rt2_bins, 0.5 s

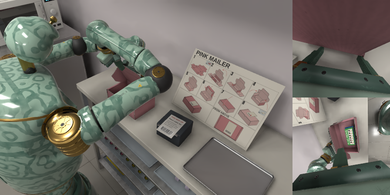R 435 -25 254, 42 1 -91, -91 1 -42, 0. L 568 46 59, -22 -17 -96, 0 98 -17, 105. Base. Camera -44 -702 775, 52 56 -65, 73 -68 0

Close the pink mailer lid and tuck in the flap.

0 128 128 128 128 128 128 255 126 128 128 128 129 128 11 128 128 128
